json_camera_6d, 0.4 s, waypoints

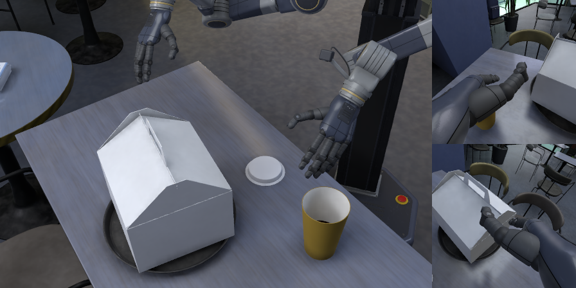R -121 -203 1274, 34 80 50, -68 58 -45, 43, tips 88 73 75, 24 127 113, 4 136 116, -15 128 113, -31 111 97. L 208 0 1136, -48 53 70, 22 -70 68, 43, tips 88 -74 74, 24 -126 113, 4 -136 116, -15 -128 113, -31 -111 97. Camera 1044, -6 -72 -69
{"right": {"position": [-0.121, -0.203, 1.274], "rotation": [0.646, 0.188, -0.739, -0.683, 0.576, -0.450], "gripper": 0.043, "thumb": [0.088, 0.073, 0.075], "index": [0.024, 0.127, 0.113], "middle": [0.004, 0.136, 0.116], "ring": [-0.015, 0.128, 0.113], "little": [-0.031, 0.111, 0.097]}, "left": {"position": [0.208, 0.000, 1.136], "rotation": [-0.847, -0.483, -0.223, 0.219, -0.700, 0.680], "gripper": 0.043, "thumb": [0.088, -0.074, 0.074], "index": [0.024, -0.126, 0.113], "middle": [0.004, -0.136, 0.116], "ring": [-0.015, -0.128, 0.113], "little": [-0.031, -0.111, 0.097]}}

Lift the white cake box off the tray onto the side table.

{"right": {"position": [-0.150, -0.168, 1.268], "rotation": [0.269, 0.129, -0.954, -0.838, 0.519, -0.167], "gripper": 0.043, "thumb": [0.089, 0.074, 0.073], "index": [0.023, 0.126, 0.114], "middle": [0.004, 0.136, 0.116], "ring": [-0.015, 0.127, 0.112], "little": [-0.032, 0.112, 0.097]}, "left": {"position": [0.143, 0.028, 1.138], "rotation": [-0.737, -0.561, -0.377, 0.272, -0.757, 0.594], "gripper": 0.043, "thumb": [0.088, -0.073, 0.074], "index": [0.024, -0.126, 0.114], "middle": [0.004, -0.136, 0.116], "ring": [-0.015, -0.128, 0.113], "little": [-0.031, -0.112, 0.098]}}
